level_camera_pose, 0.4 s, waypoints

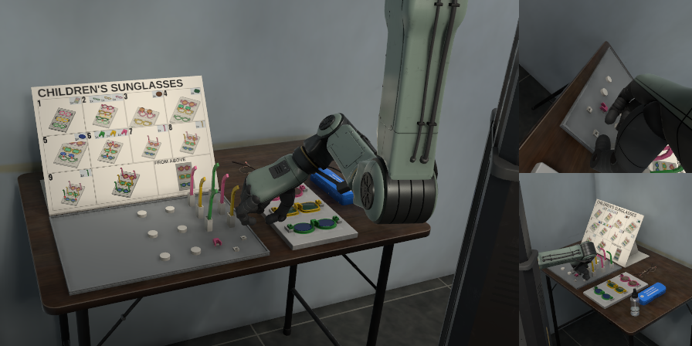R 38 666 1146, -20 95 24, -92 -9 -39, 10, tips 23 36 129, 23 77 131, 8 52 90, -13 49 80. Base. Camera 722, 3 43 90, 100 -6 0
R510667536480595524408491461010t500500500i500500500m500500500r500500500 B500500500

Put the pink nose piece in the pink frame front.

R487670531479595524409490460010i500499500m500500499
